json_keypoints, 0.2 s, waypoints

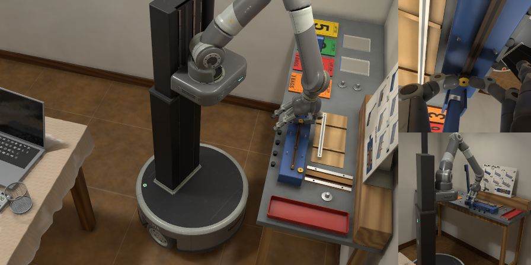R 434 160 71, -11 14 -98, -77 -64 0, 15, tips 0 -21 158, 30 105 171, 0 17 159, -30 106 171. Base. Camera 921 -1196 1495, -40 54 -74, 79 61 2
{"arm": {"points": [446.8, 143.3, 189.3, 447.0, 170.6, 71.1, 420.2, 148.5, 71.1], "thumb": [0.0, -21.4, 157.6], "index": [30.3, 104.8, 171.1], "middle": [0.0, 16.6, 159.3], "ring": [-30.3, 106.0, 170.6]}, "base": [0.0, 0.0, 0.000]}

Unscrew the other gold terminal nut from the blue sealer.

{"arm": {"points": [451.8, 147.9, 189.7, 444.4, 174.9, 71.6, 423.5, 145.0, 71.7], "thumb": [0.0, -23.5, 157.8], "index": [30.3, 107.2, 169.7], "middle": [0.0, 17.8, 159.5], "ring": [-30.3, 107.5, 170.0]}}
